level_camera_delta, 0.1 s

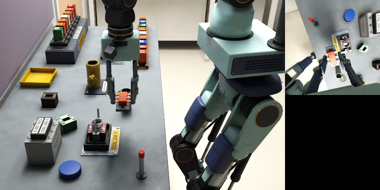R -53 516 863, 1 100 1, -100 1 0, 42. Base. Camera 1451, 0 51 86, 100 0 0

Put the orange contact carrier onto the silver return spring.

R455498487500500500491 B500500500
